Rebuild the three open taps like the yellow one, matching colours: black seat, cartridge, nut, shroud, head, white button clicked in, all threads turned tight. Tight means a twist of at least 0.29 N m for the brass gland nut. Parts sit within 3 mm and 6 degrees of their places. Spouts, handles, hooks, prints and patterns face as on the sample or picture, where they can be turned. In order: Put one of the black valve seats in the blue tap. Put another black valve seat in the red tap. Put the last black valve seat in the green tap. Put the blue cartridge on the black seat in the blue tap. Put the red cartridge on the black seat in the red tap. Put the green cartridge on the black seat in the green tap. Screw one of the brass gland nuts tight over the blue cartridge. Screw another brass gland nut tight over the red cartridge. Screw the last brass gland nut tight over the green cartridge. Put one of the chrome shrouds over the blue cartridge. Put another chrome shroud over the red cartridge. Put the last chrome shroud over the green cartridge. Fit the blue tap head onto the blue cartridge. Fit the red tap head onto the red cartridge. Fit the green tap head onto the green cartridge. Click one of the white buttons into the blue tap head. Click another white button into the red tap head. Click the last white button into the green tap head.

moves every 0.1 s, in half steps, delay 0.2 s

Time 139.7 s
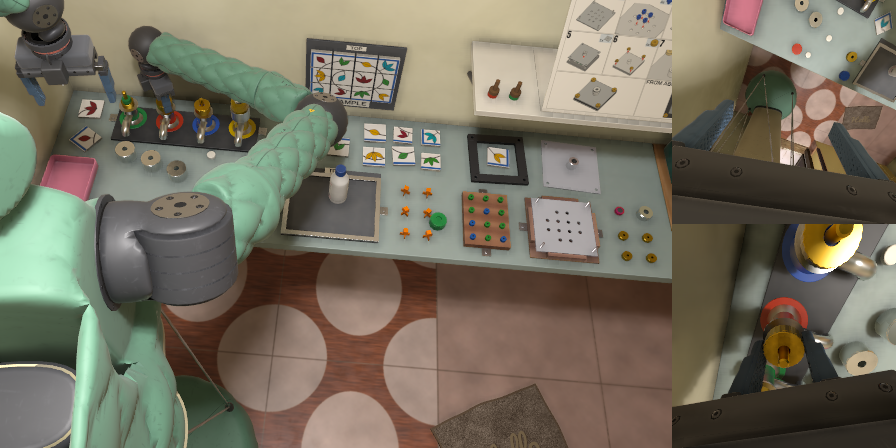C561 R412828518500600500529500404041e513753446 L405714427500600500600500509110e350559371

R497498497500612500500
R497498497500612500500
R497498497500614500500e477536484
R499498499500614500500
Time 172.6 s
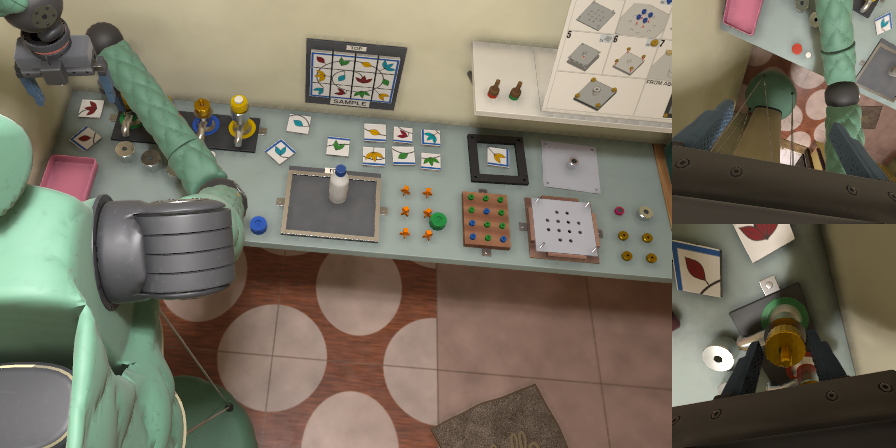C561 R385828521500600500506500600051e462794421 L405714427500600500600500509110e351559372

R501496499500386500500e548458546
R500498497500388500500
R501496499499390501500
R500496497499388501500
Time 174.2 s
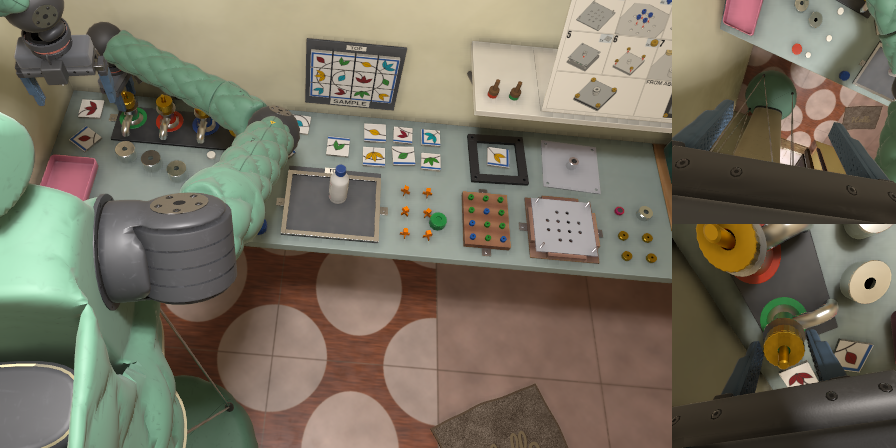C561 R386828521500600500493500400051e489762448 L405714427500600500600500509110e351558371

R500496497500394500500
R500496500500410500500
R499498499500432500484
R497496497500462500500
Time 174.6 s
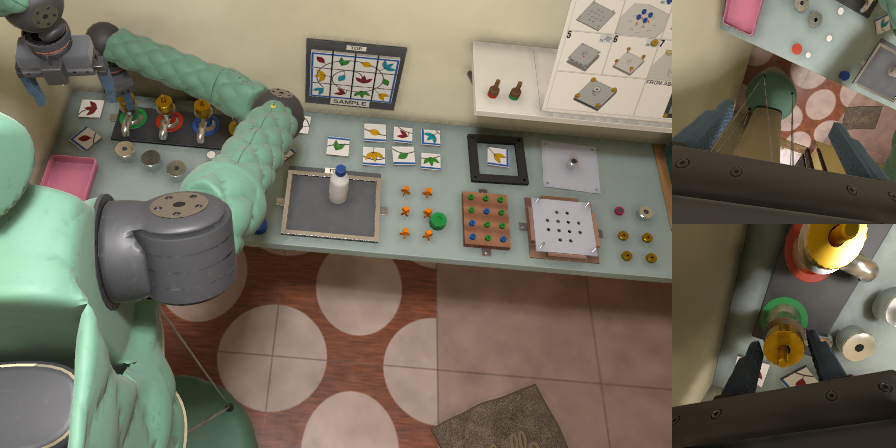C561 R386828521500600500563500422051e491755453 L405714427500600500600500509110e351559371

hold
hold
hold
hold
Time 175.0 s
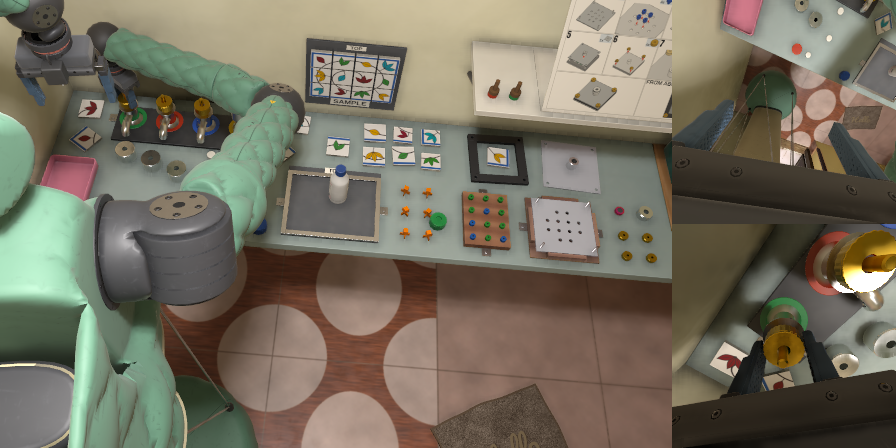C561 R386828521500600500575500434042e491754453 L405714427500600500600500509110e351559371

hold
R497496497500544500490
R497496497500590500500
R497496497500612500500
R497496497500612500500e480532483
R497496497500616500500
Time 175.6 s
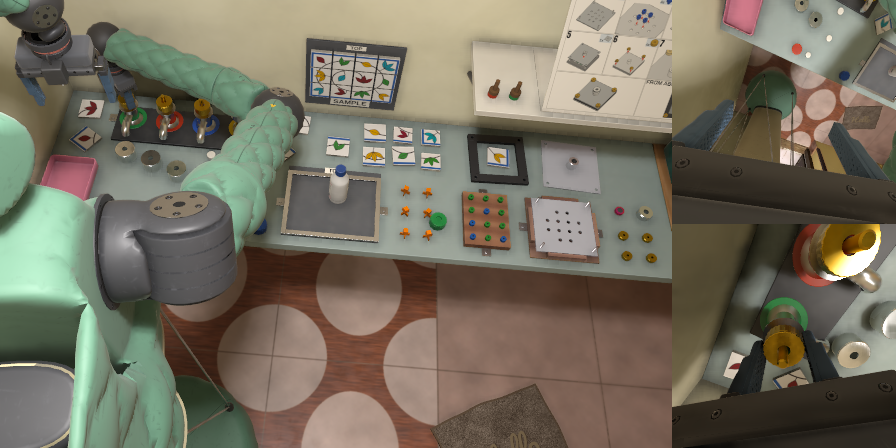C561 R386828521500600500544500410042e490758451 L405714427500600500600500509110e350559371

R497496497500614500500
R497496497500612500500
R497496497500614500500
R497496497500616500500
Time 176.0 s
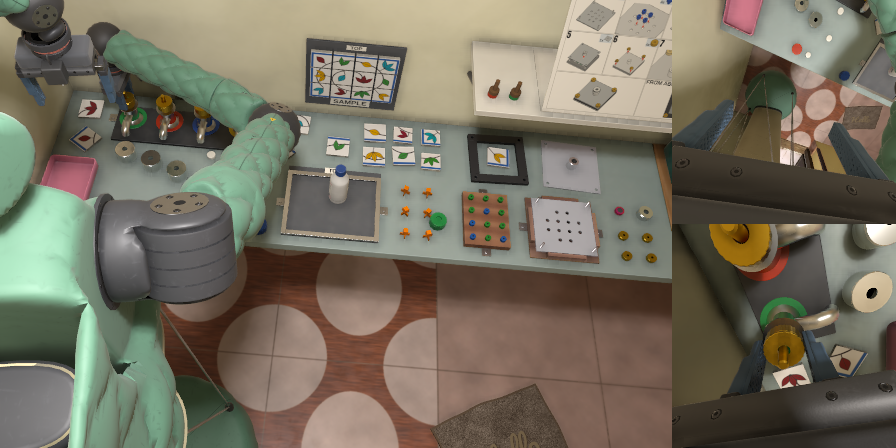C561 R386828521500600500465500406042e488766446 L405714427500600500600500509110e350558371

R497496497500616500500e468534478
R497496497500612500500
R497496497500612500500
R497496497500612500500
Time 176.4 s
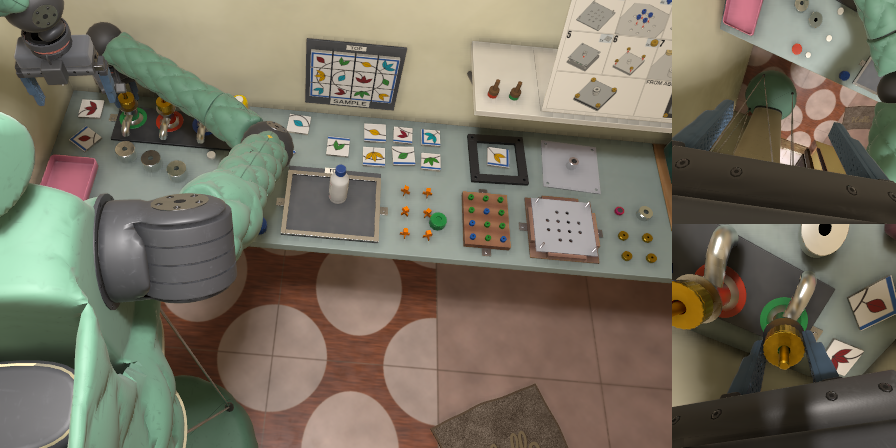C561 R386828521500600500408500462042e484774440 L405714427500600500600500509110e351558371

R497496497500614500500
R497496497500614500500e456534474
R497496497500616500500
R497496497500616500500
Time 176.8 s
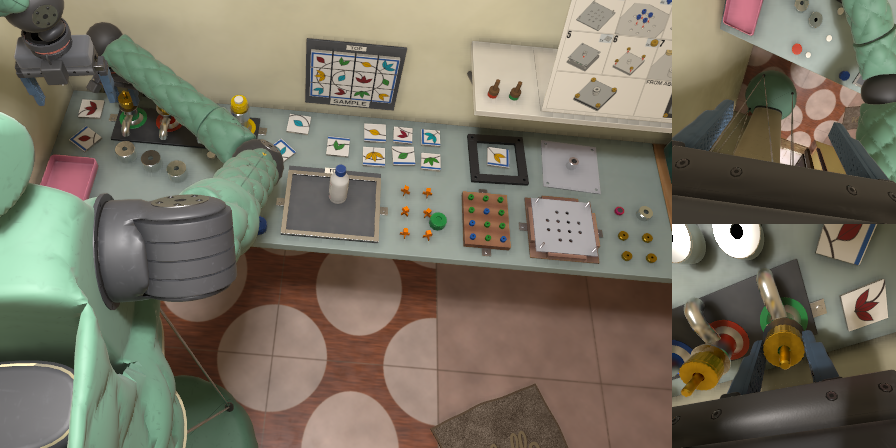C561 R386828521500600500408500539042e477782433 L405714427500600500600500509110e351558371

R497496497500612500500
R497496497500614500500e443528470
R497496497500608500500
R497496497500592500500
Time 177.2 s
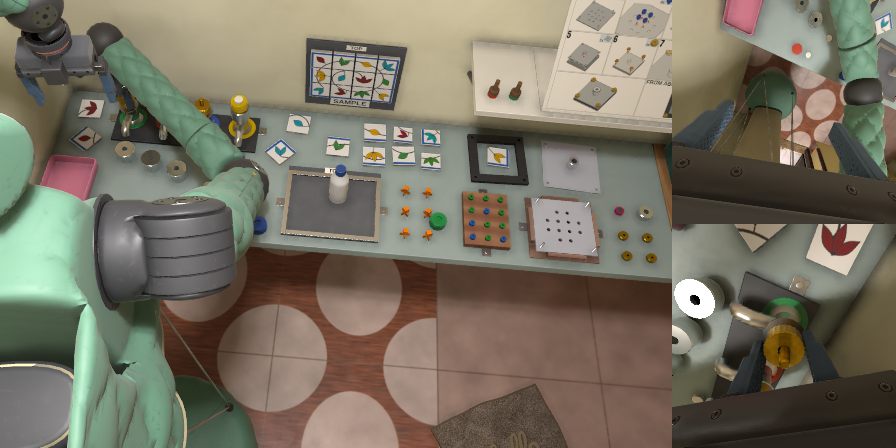C561 R386828521500600500466500594042e468790426 L405714427500600500600500509110e351558371

R500496497500500500510
R500496497500468500508
hold
hold
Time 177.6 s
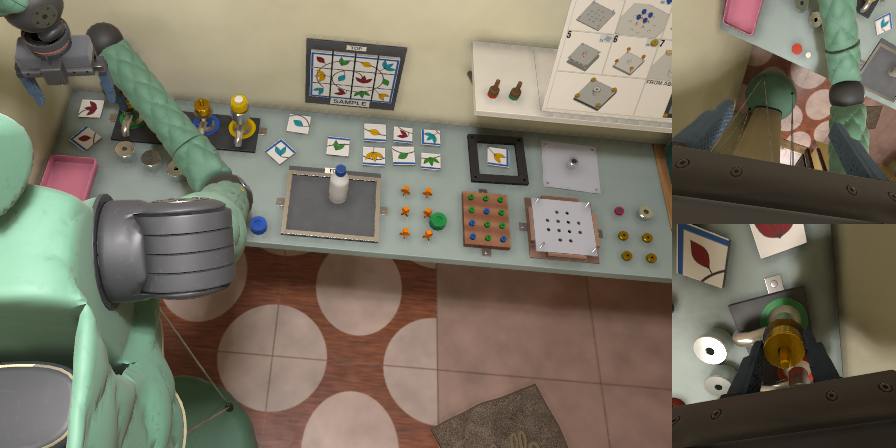C561 R386828521500600500495500600052e465792424 L405714427500600500600500509110e351558372

hold
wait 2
R499498499500496500500
R499498499500480500500
R501496499500462500500e516480524
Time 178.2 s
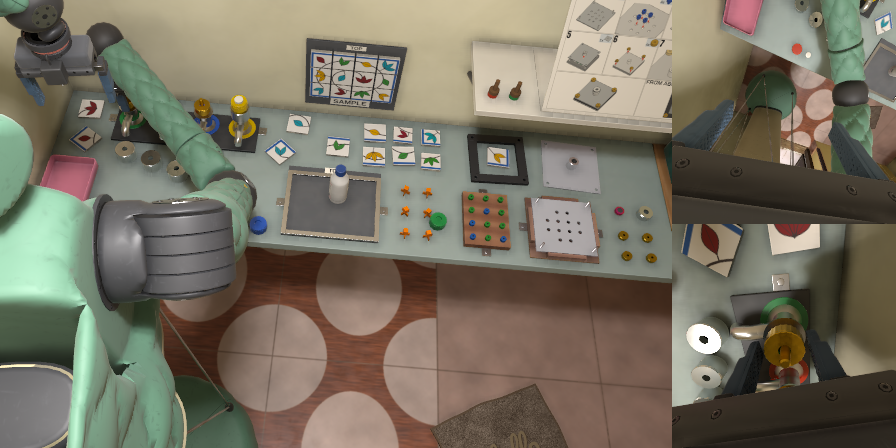C561 R386828520500600500494500600050e465792424 L405714427500600500600500509110e351558372

R501496499501462499500
R501496499500470500484
hold
R500496497500494500500
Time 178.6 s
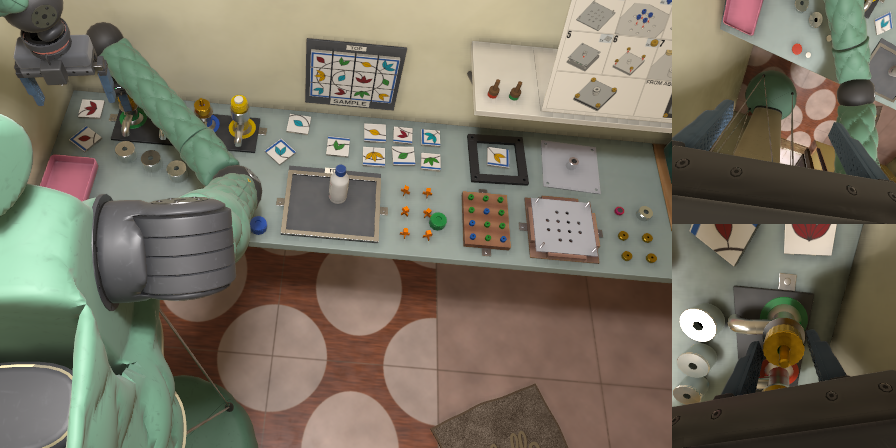C561 R386828521501600500472500596050e469789426 L405714427500600500600500509110e351558372

hold
hold
R500496497500498500492
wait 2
R500496497500516500500
R500496497500530500500
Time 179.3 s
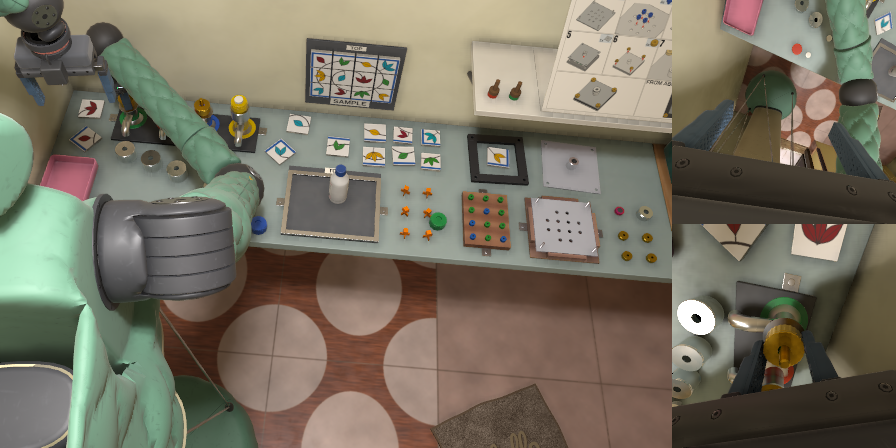C561 R386828521500600500467500594041e469789427 L405714427500600500600500509110e351558372

R497496497500526500500
hold
hold
R500496497500506500514
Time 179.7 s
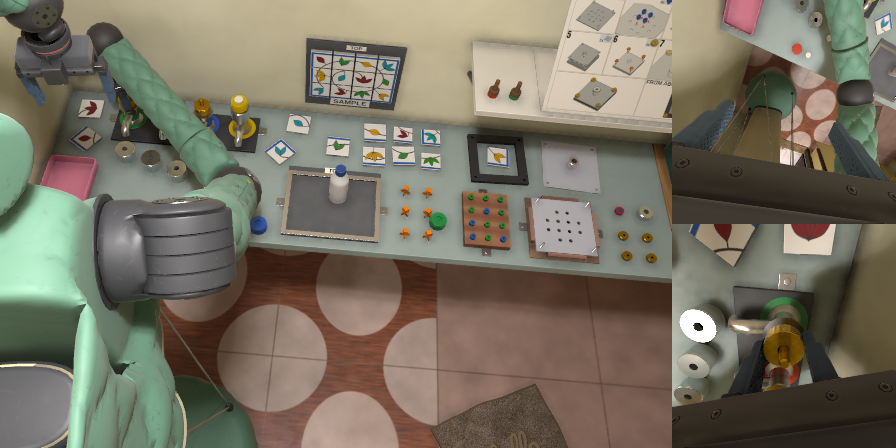C561 R386828521500600500479500598041e467790425 L405714427500600500600500509110e351558372

hold
hold
hold
R499496499500502500500
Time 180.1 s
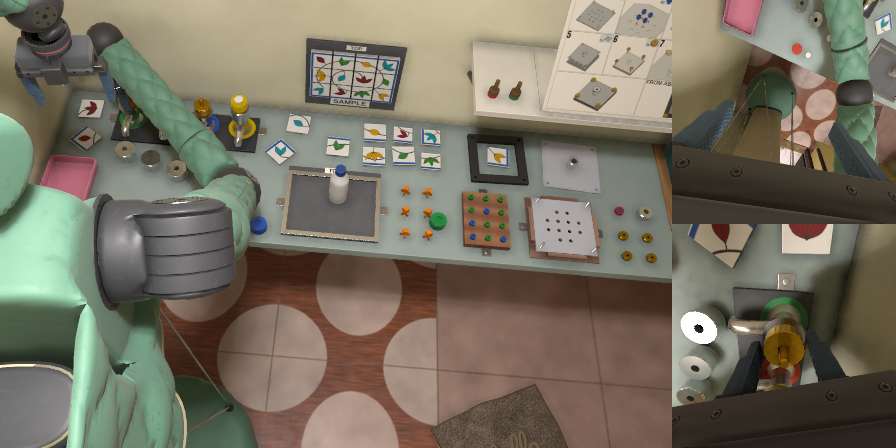C561 R386828521500600500480500598055e467791425 L405714427500600500600500509110e351558372

R499484499500496500500
R499468499500488500500
R501448496500478500500
R505438491500468500500e520474528
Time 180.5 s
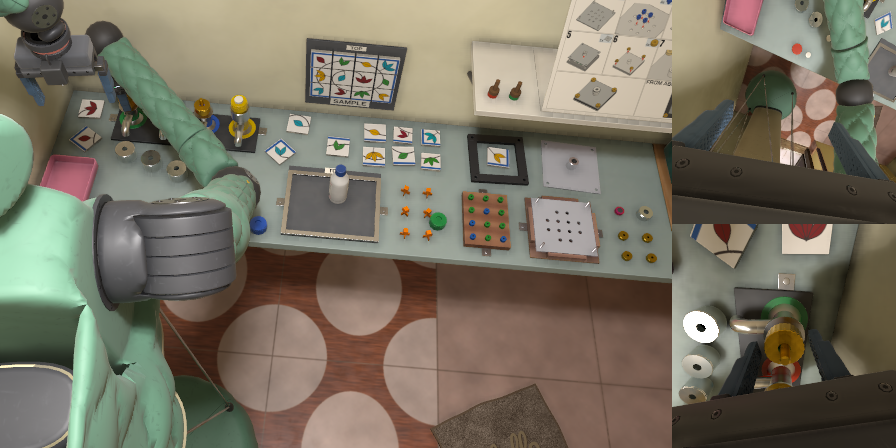C561 R386825521500600500477500597055e467790426 L405714427500600500600500509110e351558372

R516446477500456500500e540480522
R530468460500450500503e555490506
R547486437500444500500e575502489
R559494424500440500507e591504477
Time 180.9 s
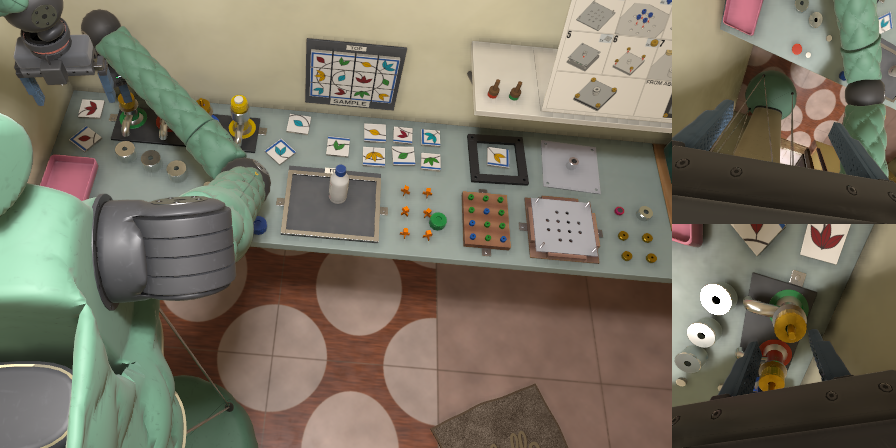C561 R389816516500600500450500587055e476787428 L405714427500600500600500509110e351559372

R563514417500436500500e598504470
R563526417499434499505
R561542420499436499500
R561552422497438500500
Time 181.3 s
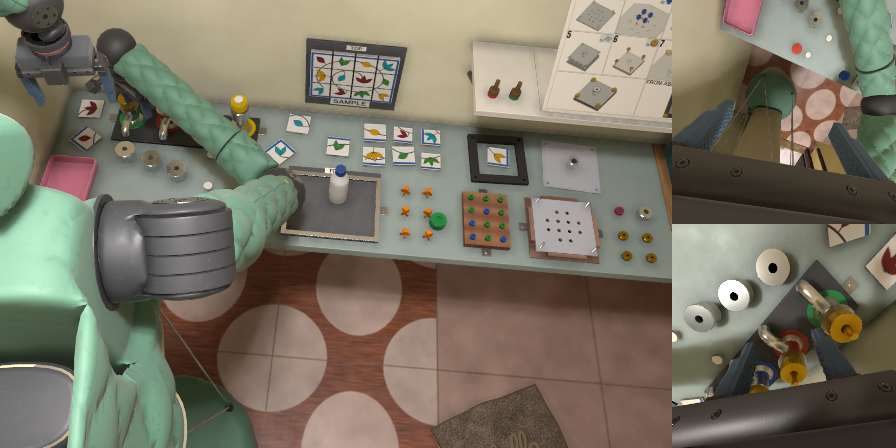C561 R402818500500600501417500556067e497788422 L405714427500600500600500509110e351558372

R559556424497442500500
R558554425500446500500
R548546432500454500500
R541538443499460499503
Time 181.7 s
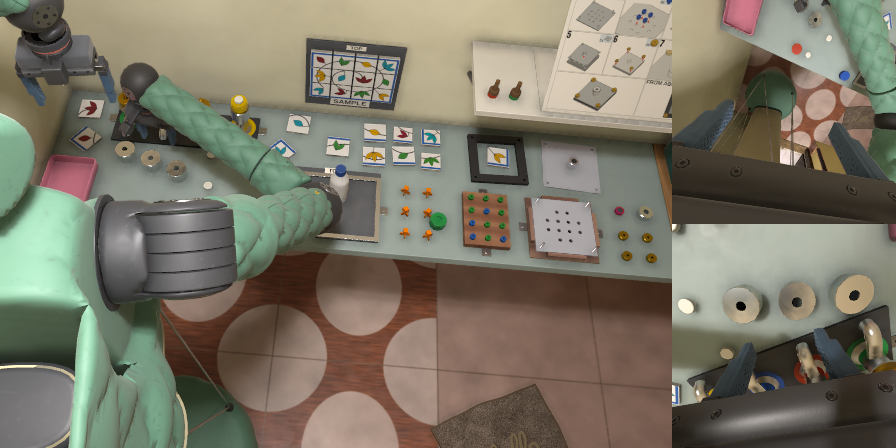C561 R416830483500600501401500512067e517788412 L405714427500600500600500509110e350558372

R527524460499472499500
R518516476500484500500
R507506487500492500500
hold
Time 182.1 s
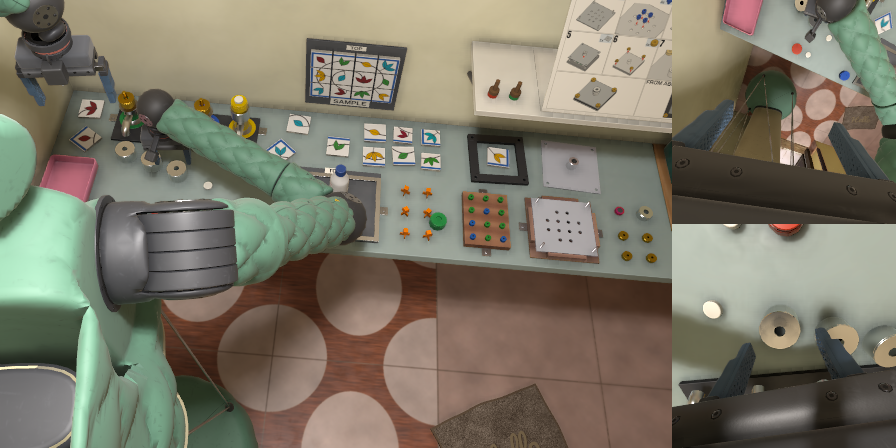C561 R421836476500600501400500495070e526786407 L405714427500600500600500509110e350558372

hold
hold
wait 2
R500510497
R500524497e496502502
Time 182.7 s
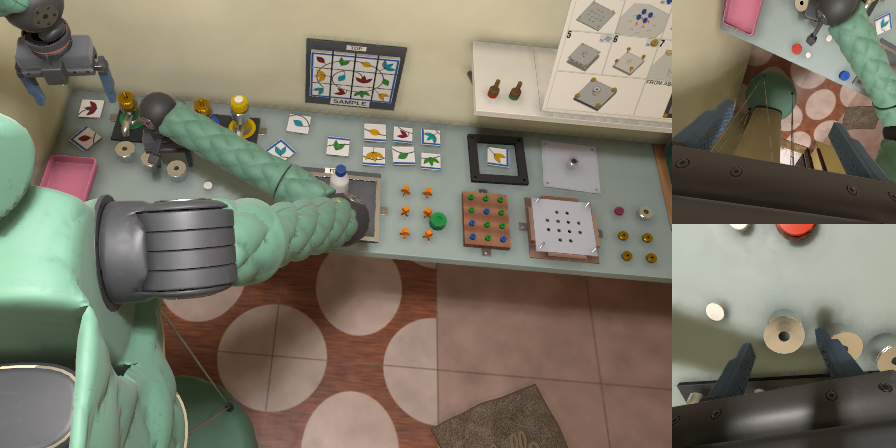C561 R422836475500600500400500494070e527786406 L405714427500600500600500509110e350558372

R497534497e494504500
R499534499
R497528497
R500518497
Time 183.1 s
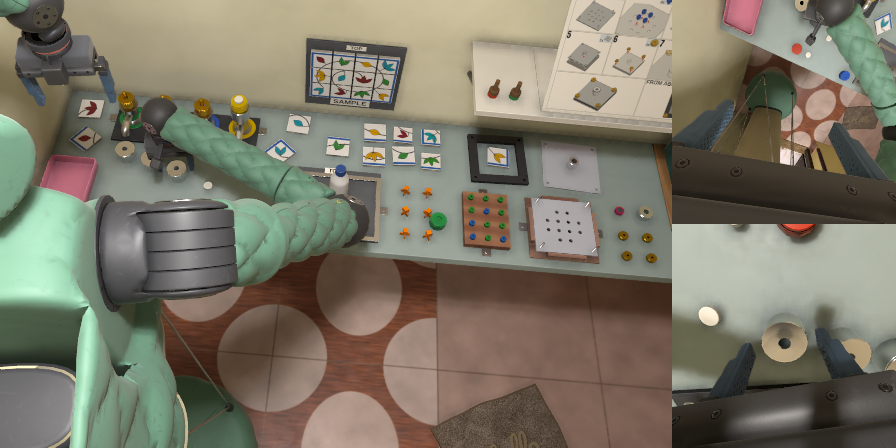C561 R422842475500600500400500494070e526787406 L405714427500600500600500509110e350559372

hold
R499500499
hold
R499498499500500500475
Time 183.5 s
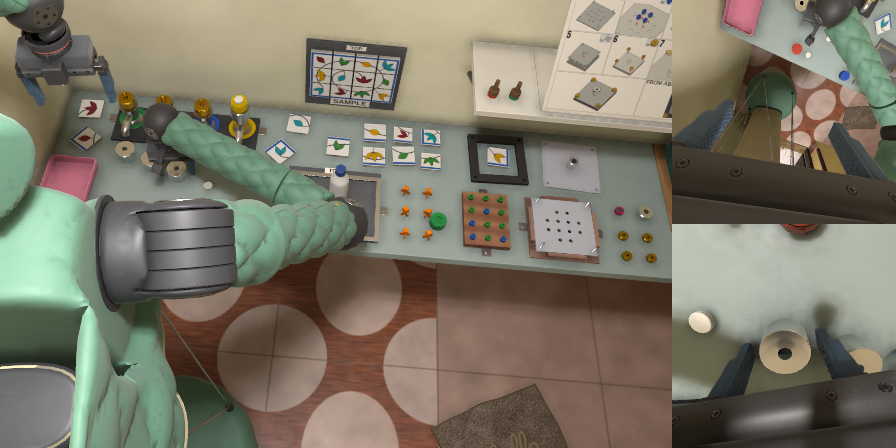C561 R422845475500600500400500494070e526787405 L405714427500600500600500509110e350558372

hold
hold
hold
hold
R497496497500500500493
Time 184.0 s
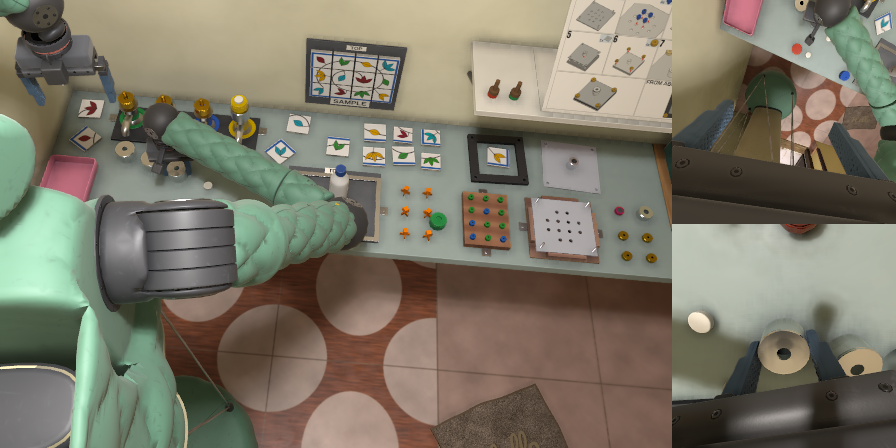C561 R422845475500600500400500494050e526787405 L405714427500600500600500509110e350559372

R497496497500500500504
R499496499
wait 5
R499482499
R500464503500502500500
R506440520500504500500
R512424534500506500500
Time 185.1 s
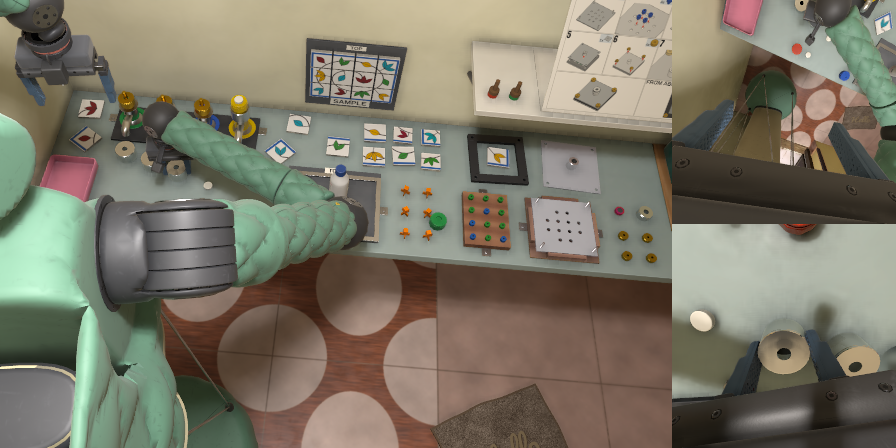C561 R422842476500600500400500494050e526787406 L405714427500600500600500509110e350559372

R519412552500506500500
R523412563500508500500
R526412574500508500500
R527422579500508500500e494462552
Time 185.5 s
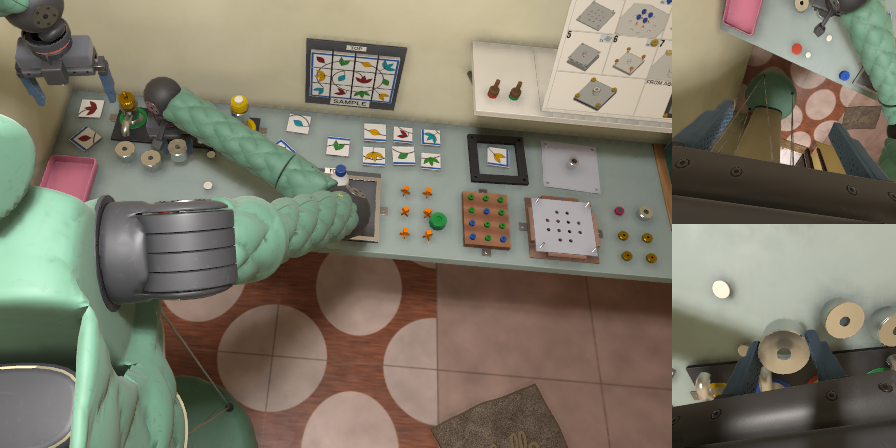C561 R426826486500600500400500499050e527782412 L405714427500600500600500509110e350559372

R530432587500508500500
R532444588501508499500
R530464581501508499500
R527482573501508499500
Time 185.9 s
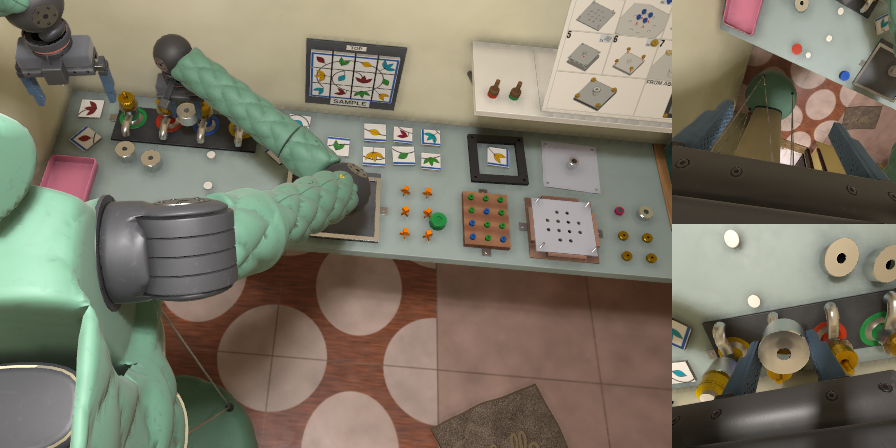C561 R432812503500600500400500504050e526774421 L405714427500600500600500509110e350559372

R518500551
R511506532500502500500
R505504513
hold
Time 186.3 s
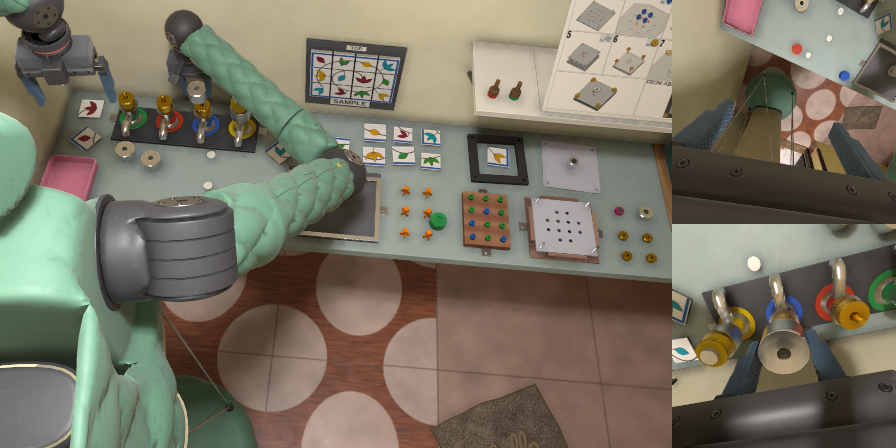C561 R437812516500600500400500508050e524772426 L405714427500600500600500509110e350559372

hold
hold
R497508497
R496520499
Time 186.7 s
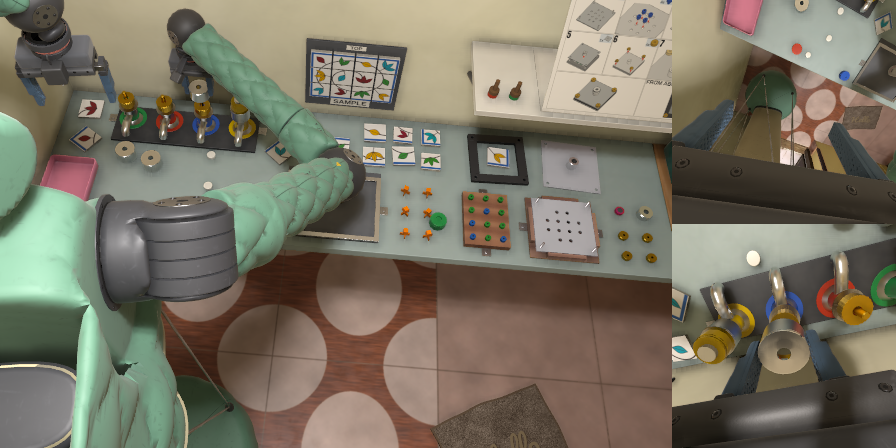C561 R437812516500600500400500508050e524772426 L405714427500600500600500509110e350558371

R497530497
R499530499
R499530499
R500528497
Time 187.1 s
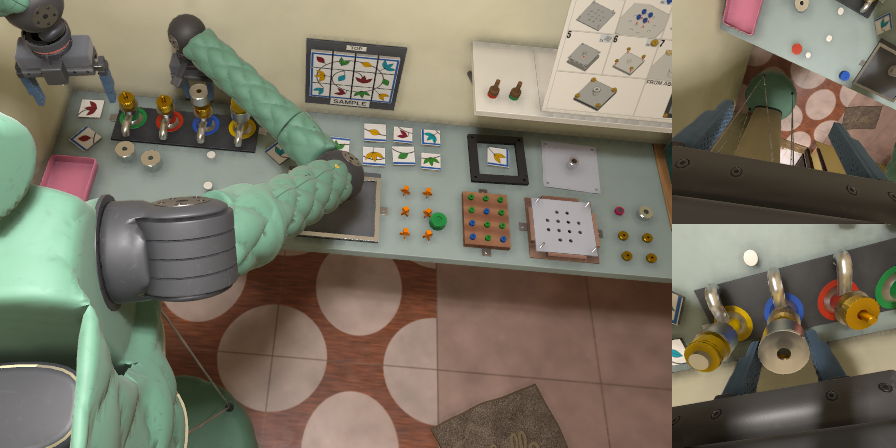C561 R437818516500600499400500508050e523773425 L405714427500600500600500509110e350559372

R498524496
R497520497
R499520499
R499520499
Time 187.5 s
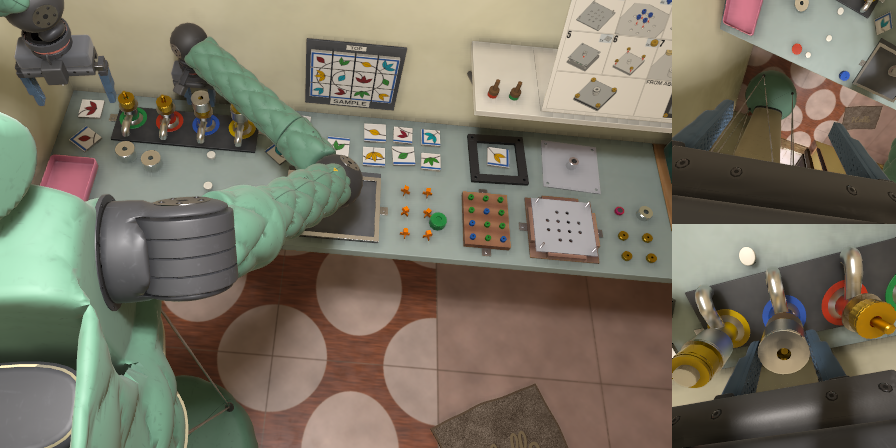C561 R437824516500600500400500508050e522775424 L405714427500600500600500509110e350559372

R499518499
R499514499
R500506497
hold
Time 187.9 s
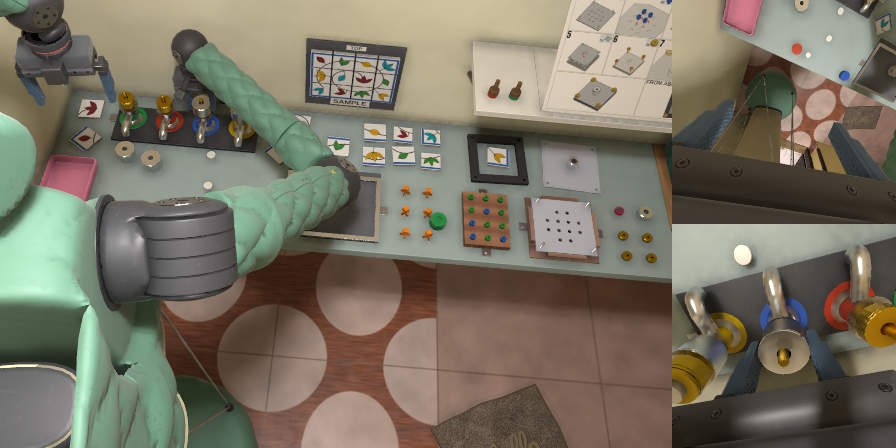C561 R437828516500600500400500508050e522776423 L405714427500600500600500509110e350559372

hold
hold
R499498499500500500513
hold
hold
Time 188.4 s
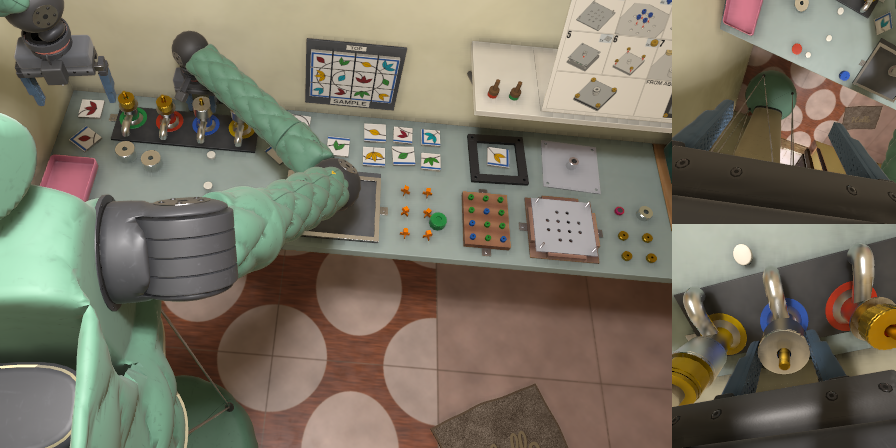C561 R437829516500600500400500508054e522776423 L405714427500600500600500509110e350559372

hold
R497488497
R497474497
R497454497501498499500e503482514
